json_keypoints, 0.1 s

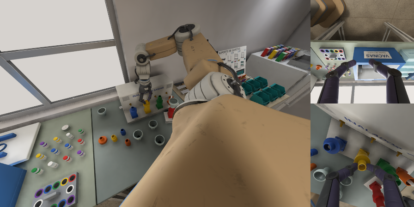R 347 -480 126, -1 0 -100, -20 -98 0, 15, tips 0 -17 145, 0 15 145. L 411 380 222, 36 -22 -91, 52 85 0, 30, tips 0 24 146, 0 -23 146. Base. Head -61 45. Camera 56 -71 611, 34 -61 -71, -88 -48 0
{"right": {"points": [347.6, -480.7, 246.1, 350.1, -463.1, 126.1, 343.0, -497.6, 126.1], "thumb": [0.0, -16.7, 144.8], "index": [0.0, 15.0, 145.0]}, "left": {"points": [367.7, 406.0, 330.9, 424.0, 401.3, 222.1, 397.8, 358.6, 221.9], "thumb": [0.0, 24.1, 146.2], "index": [0.0, -22.6, 146.1]}, "base": [0.0, 0.0, 0.000], "head": [-1.069, 0.794]}

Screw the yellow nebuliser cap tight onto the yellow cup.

{"right": {"points": [346.8, -481.1, 236.6, 349.1, -471.2, 116.6, 345.0, -491.0, 116.6], "thumb": [0.0, 3.3, 135.7], "index": [0.0, -14.9, 129.8]}, "left": {"points": [367.7, 405.8, 331.0, 424.0, 401.1, 222.2, 397.7, 358.2, 222.1], "index": [0.0, -22.2, 146.1]}, "head": [-1.067, 0.794]}
